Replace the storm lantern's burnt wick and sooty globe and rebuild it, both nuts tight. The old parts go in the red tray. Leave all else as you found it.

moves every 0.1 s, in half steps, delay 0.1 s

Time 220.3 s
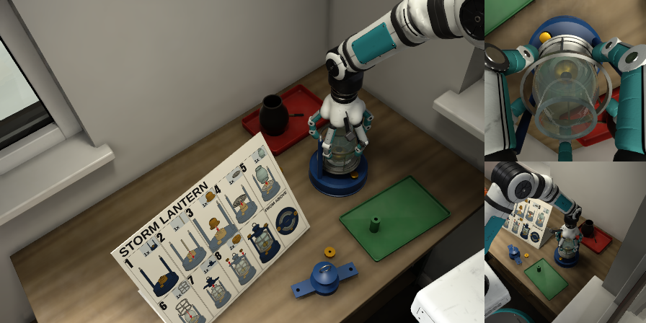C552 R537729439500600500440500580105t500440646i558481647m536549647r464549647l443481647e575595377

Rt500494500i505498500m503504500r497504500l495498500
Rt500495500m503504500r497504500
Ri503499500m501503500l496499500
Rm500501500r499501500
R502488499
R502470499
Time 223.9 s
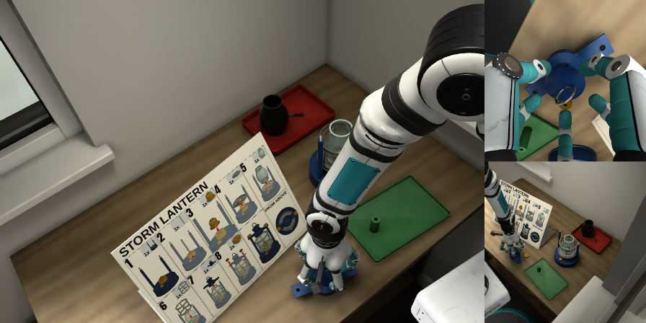C552 R519749360500600500467500594064t500460647i538488647m523532647r477532647l462488647e554590346

R502540499
R504522499
hold
hold
Rt500503500i498501500m499498500r501498500l502501500
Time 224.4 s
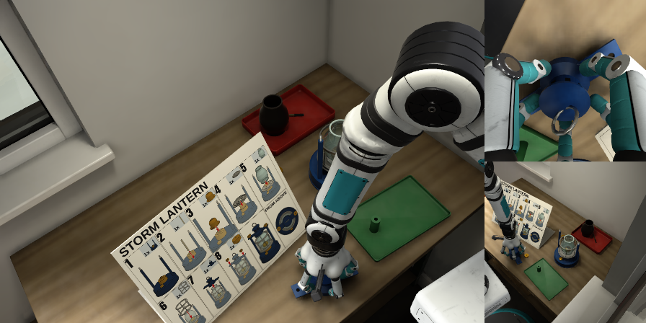C552 R519757360500600500467500594064t500460647i538488647m523532647r477532647l462488647e548597348

Rt500506500i495502500m497495500r503495500l505502500
Rt500509500i492503500m495493500r505493500l509503500
Rt500511500i490503500m494491500r507491500l511503500
Rt500511500i489503500m493491500r507490500l511504500
Rt500506500i495502500m497495500r503495500l506502500
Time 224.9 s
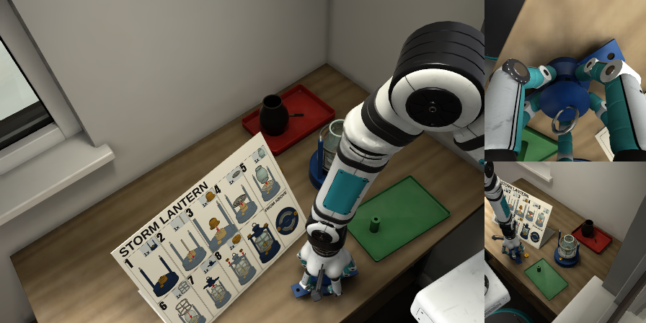C552 R519757360500600500467500594045t500471647i530491647m518525647r482525647l471490647e548597348

Rt500500499i495502499m499499499r501499499l501501499
Rt500506497i495502497m496495497r504494497l506502497
Rt500511495i488504494m492489494r509488494l513504494
Rt500516493i482505491m488484491r512483490l520506490
Ri482505491m488483490r513482489
Rr512483490
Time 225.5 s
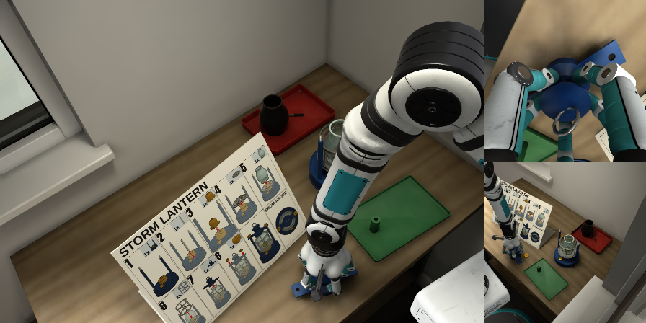C552 R519757360500600500467500594039t500474647i526492646m517523647r484523647l474492647e548597348

hold
Ri483506491m487485491
hold
R502494499
R502476499
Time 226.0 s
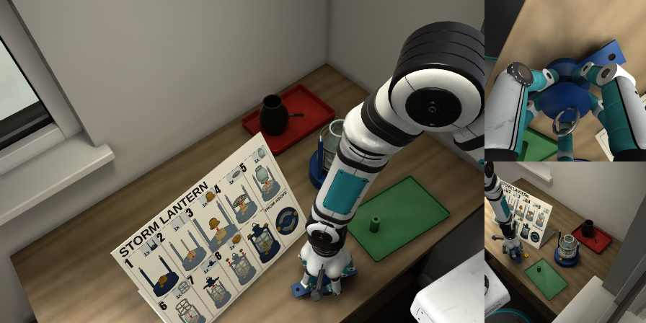C552 R519757360500600500467500594038t500474647i526492646m516522646r484523647l474491646e548597348

R503452503
R508424519500498500500
R511402536500494500500
R514396556500492500500
R518400570500492500500
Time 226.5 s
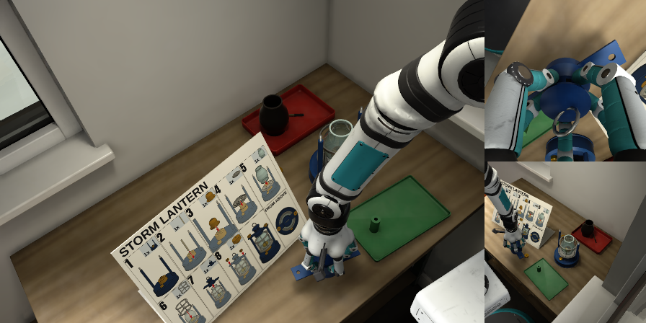C552 R520738366500600500464499593038t500474647i526492646m516522646r484523647l474491646e560586346

R519406580500490500500
R520410584500488500500
R522416589499488498500
R524424595499488498500
R523430602502488499500
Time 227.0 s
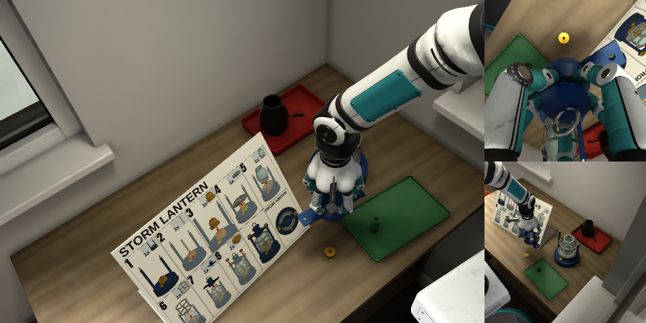C552 R525714389500600499454500589038t500474647i525492646m516522646r484523647l474491646e578576346

R525436605502488499500
R526444609502488499500
R527454613500490500500i483506492l518507491
R527466615500490500500
R529480614502490499500
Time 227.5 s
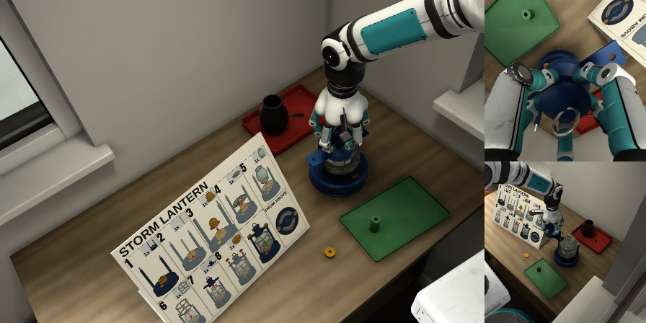C552 R532699418499600499445500584038t500474647i525492646m516522646r484523647l474492646e584577353

R526498603502494499500
R522514581502496499500
R513526546
R506528515
R502518499
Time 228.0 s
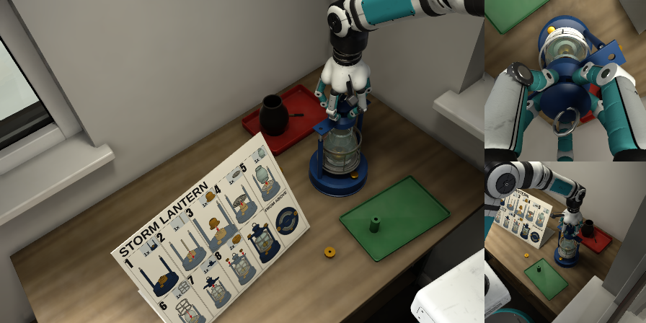C552 R537702440500600499441500581038t500474647i525492646m516522646r484523647l474492646e582584366

hold
hold
hold
R502500499500498500500
R502502499500496500500
R502508499
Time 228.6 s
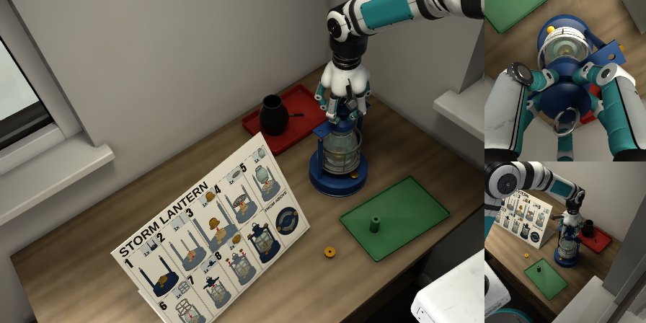C552 R537704440500600500441500581038t500474647i525492646m516522646r484523647l474492646e581585367

R504516499
R503520497
R502518499
R502516499
R502514499
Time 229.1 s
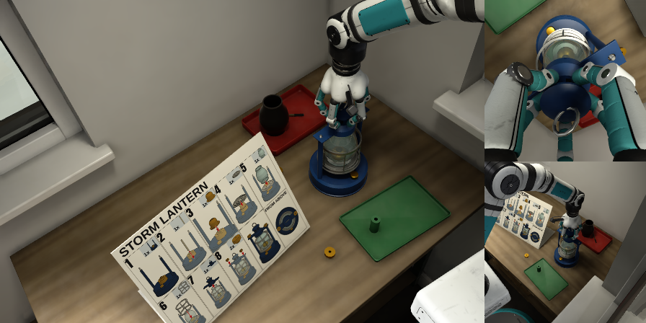C552 R537708440500600500440500580038t500474647i525492646m516522646r484523647l474492646e580586369

R504508499
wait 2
R502500499t500507497i491503496m493492496r507491496l509504496
Rt500499500i499500500m500499500r500499500l501500500
Ri501500500m500501500r500501500l499500500
Rm500501500r500501500
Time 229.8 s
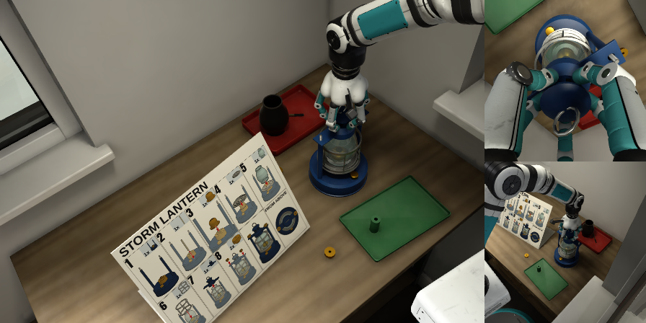C552 R537711440500600500440500580041t500472647i526491647m517523647r483523647l473491647e580587370

Rt500500499i501500500m500501500r500501500l499500500
Rt500499500m501501500r499501500
Rt500495500i505499500m503504500r497504500l496499500
Rt500490499i509497499m505507499r495506499l491497499
Rt500489500i510497500m506508500r495507500l490497500
Rt500493500i507498500m504505500r496505500l493498500
hold
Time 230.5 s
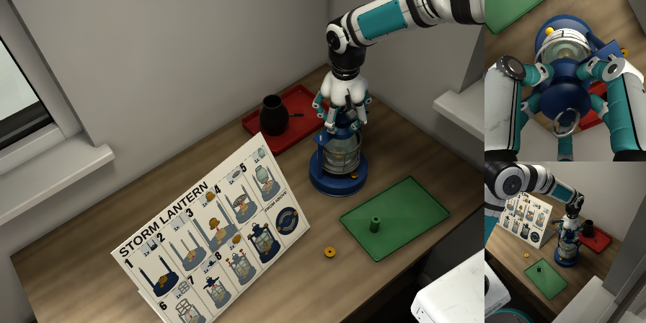C552 R536711440500600500440500580057t500463646i534489646m522530646r479529647l466489646e580587370

hold
R504484499
R504464499
R501438502500496500500t500504500i497500500m498497500r503496499l504501500
R496412509500490500500t500507500i494502500m496494500r505493499l507502500
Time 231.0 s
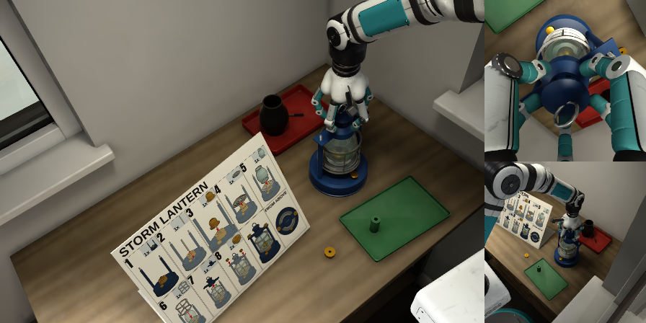C552 R537708440500600500440500580063t500460647i538488646m523532647r477532647l463488647e581586369

R481408528500476500500t500510500i491503500m494492500r507491500l510503500
R460424555500456500500t500511500i489503500m493491500r507491500l511503500
R438466566499442498500t500502499i497501499m498497499r501498499l503501499
R423516558500434500500t500507497i491503496m494492496r505493496l509503496
R421558536500426500500t500502500i499500500m499498500r501498500l502501500
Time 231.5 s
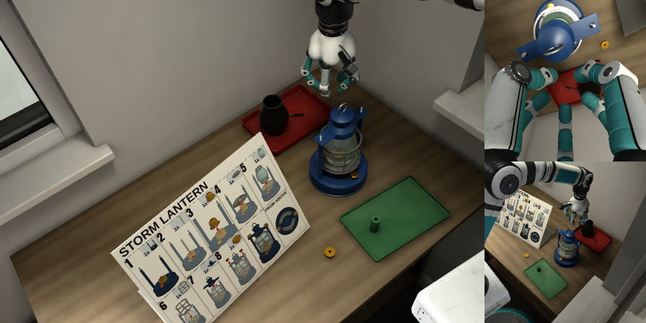C552 R528689450500600500418500558040t500472647i528491646m517523647r484523647l473491647e579588370

R429584513500420500500t500503501i498501501m498498501l502501501
R441596497501416502500i500500502r500500502
R449602488501416504500t500502499i498501499m498498499r502498499l503501499
R455604482502416501500t500507497i490503496m494491495r507491495l511503495
R459608474502416501500t500500501i499500500m500500501r500500501l500500501
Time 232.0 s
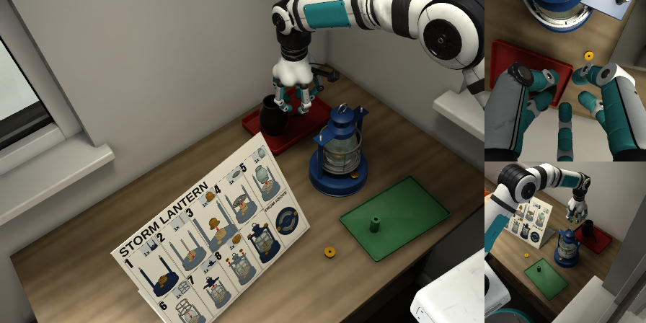C552 R509711454500600499401500487034t500475646i525492646m515520646r485520646l476492646e565605381

R464612469501418502500m502502502r498502502l497499502
R466614468501422502500t500496502
R470612469501430502500
R475606470501440502500i501500501l499500500
R484588475501456502500
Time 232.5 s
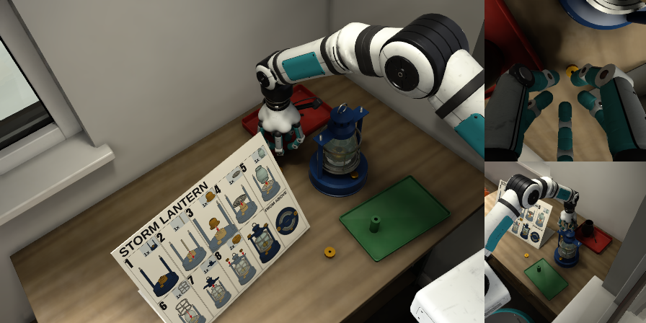C552 R498742446500600499436500423033t500475647i523492646m515520647r485520647l477492647e554621384

R491562484502474501500
R498534492502486501500
hold
hold
hold
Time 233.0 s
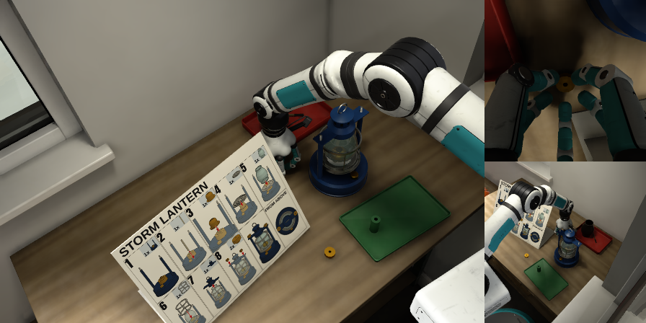C552 R495757443500600500457500410034t500475647i524492647m515520647r485520647l476493647e550630385

R504498499
R502500499
R502512499
R501526498
R501528498
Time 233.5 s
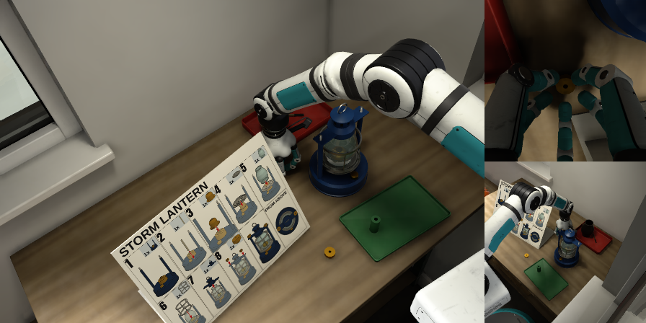C552 R495759443500600500457500410034t500475647i524492647m515520647r485520647l476493647e550631385

R504522499
R504510499
hold
hold
Rt500504500i496501500m497497500r503497500l504501500
Rt500506500i495501500m496496500r503496500l505501500
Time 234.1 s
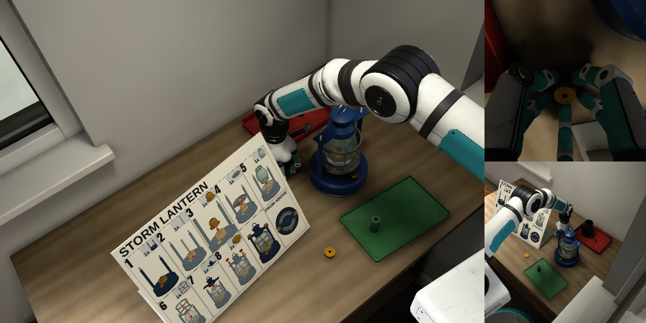C552 R495763443500600500457500410034t500475647i524492647m515520647r485520647l476493647e549634386

Ri495502500m496495500r504495500l505502500
Rt500506500i495502500m496495500r504495500l506502500
Rt500505500i495502500l505502500
Rt500503498i496501497m497496497r503496497l504501497
Rt500506496i491503495m495492494r505492494l508502495
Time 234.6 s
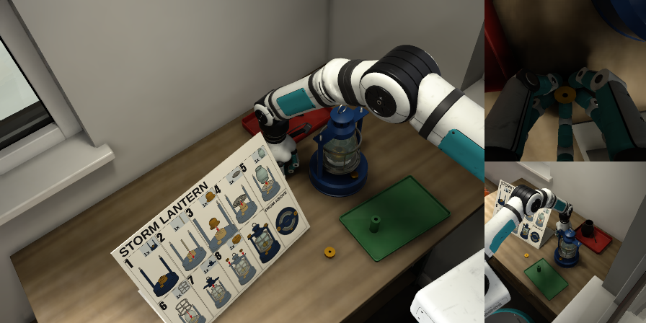C552 R495763443500600500457500410022t500481648i519494648m511516648r489516648l481494648e550634386

Rt500508494i488504492m492489492r508489492l512503492
R502498499t500509495
Rm493491494
Rt500508496i489504494l511503494
hold
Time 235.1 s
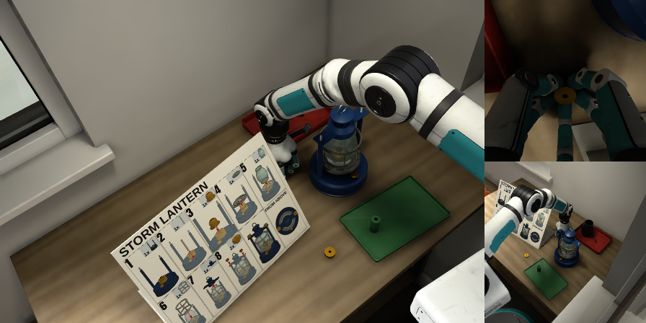C552 R495763443500600500457500410020t500482646i518494646m511514646r489515646l482495646e549635386

hold
R502472499
R505442503500502500500
R513410515500506500500
R525390528498510501500
R534378538498514501500
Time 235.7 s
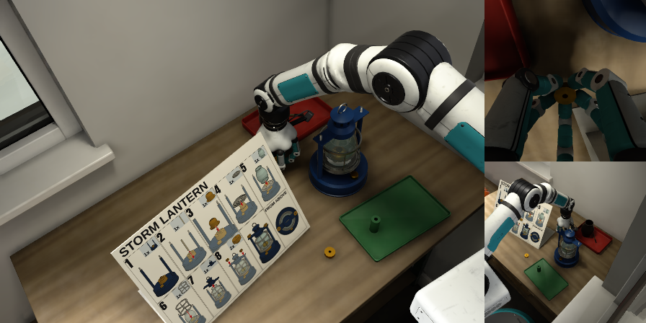C552 R497749445500600501454500411020t500482646i518494646m511514646r489515646l482495646e552627384

R539376541500516500500
R547378540499518498500
R553380539499518498500
R561384536500520500500
R570388532500520500500
